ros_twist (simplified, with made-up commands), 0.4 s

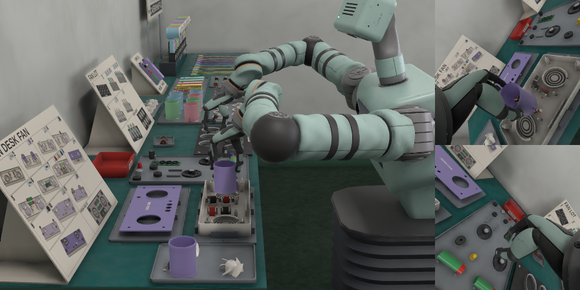R 522 -293 132, 0 0 -100, 100 0 0, 15, tips 13 20 104, 13 59 105, 5 37 62. L 483 41 133, 0 1 -100, -96 28 0, 34, tips 13 -8 104, 13 -71 105, 5 -38 53. Base. Camera 441 1458 618, 4 -96 -29, -100 -4 -1

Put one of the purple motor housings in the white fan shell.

right_twist: {linear: {x: 0.000, y: -0.002, z: 0.000}, angular: {x: 0.00, y: 0.00, z: 0.00}}
right_gripper: {position: 0.015}
right_thumb: {thumb_x: 0.000, thumb_y: 0.000, thumb_z: 0.000}
right_index: {index_x: 0.000, index_y: 0.000, index_z: 0.000}
right_middle: {middle_x: 0.000, middle_y: 0.000, middle_z: 0.000}
left_twist: {linear: {x: -0.003, y: -0.217, z: -0.055}, angular: {x: 0.02, y: 0.00, z: -0.28}}
left_gripper: {position: 0.018}
left_thumb: {thumb_x: 0.000, thumb_y: 0.000, thumb_z: 0.000}
left_index: {index_x: 0.000, index_y: 0.000, index_z: 0.000}
left_middle: {middle_x: 0.000, middle_y: 0.000, middle_z: 0.000}
cmd_vel: {linear: {x: 0.000, y: 0.000}, angular: {z: 0.000}}
